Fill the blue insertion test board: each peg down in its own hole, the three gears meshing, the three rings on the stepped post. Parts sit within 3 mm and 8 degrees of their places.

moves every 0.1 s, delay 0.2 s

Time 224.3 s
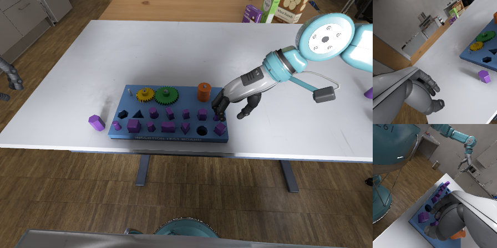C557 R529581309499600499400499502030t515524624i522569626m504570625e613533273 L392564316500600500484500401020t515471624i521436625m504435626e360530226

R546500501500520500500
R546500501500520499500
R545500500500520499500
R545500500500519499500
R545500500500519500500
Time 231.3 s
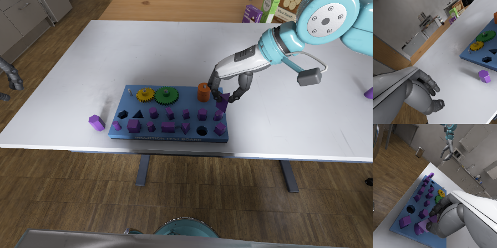C557 R522573317500600500404500528014t515532624i522560625m504562625e606529280 L392564316500600500484500401020t515471624i521436625m504435626e361530226

R444499504500480501500
R444500503501480501500e440503522
R444500503501480500500e437501517
R444503504501480500500e433503511
R444508504500480500500e429505504
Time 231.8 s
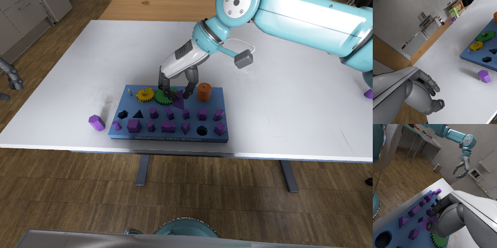C557 R490573319500600500401500487014t515532624i522560625m504562625e577532295 L392564316500600500484500401020t515471624i521436625m504435626e360530226

R450515503500482501500e432502499
R459521503501486501500e443505494
R473521503501491500500e460508492
R486518501501495500500e478509495
R495512501e493506498
